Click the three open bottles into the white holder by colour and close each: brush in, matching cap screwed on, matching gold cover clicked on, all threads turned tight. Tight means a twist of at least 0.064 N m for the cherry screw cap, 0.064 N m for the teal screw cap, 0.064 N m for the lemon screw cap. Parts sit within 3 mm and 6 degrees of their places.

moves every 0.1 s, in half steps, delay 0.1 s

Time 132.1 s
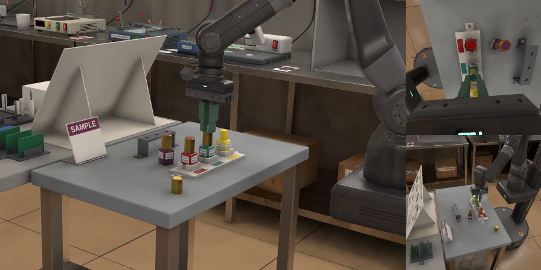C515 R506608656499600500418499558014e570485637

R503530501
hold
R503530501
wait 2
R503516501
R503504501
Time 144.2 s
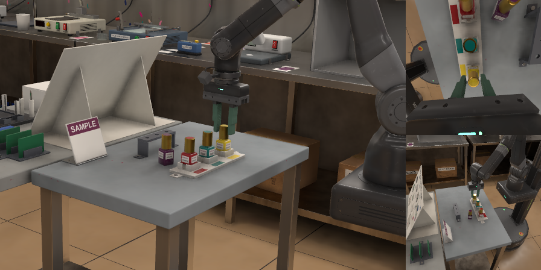C515 R517612672500600500418500558033e572484644

R502470499
R502486499
hold
hold
R502500499500500500481
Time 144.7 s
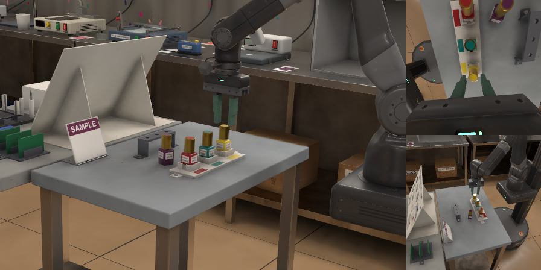C515 R517607672500600500418500558033e576483643

hold
hold
hold
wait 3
R500506500
R500512500
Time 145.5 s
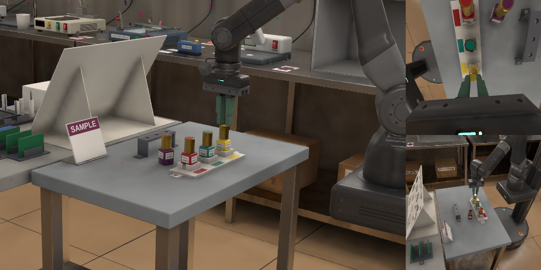C515 R517607672500600500418500558014e576483643

R502516499
R503520501
R503526501
R502530499
R502530499
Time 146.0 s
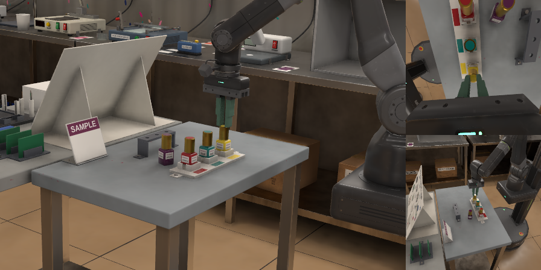C515 R516608672500600500418499558014e574483643

hold
hold
R502518499
R502506499
R502498499
R502492499500500500529
